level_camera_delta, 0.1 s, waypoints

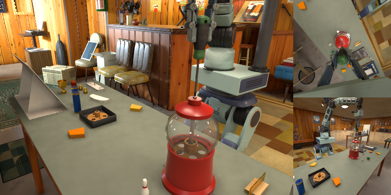R 127 42 548, 0 100 0, 93 0 37, 30. Base. Camera 486, 0 36 93, 100 0 0

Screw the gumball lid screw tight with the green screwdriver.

R500490500499473500470 B500500500
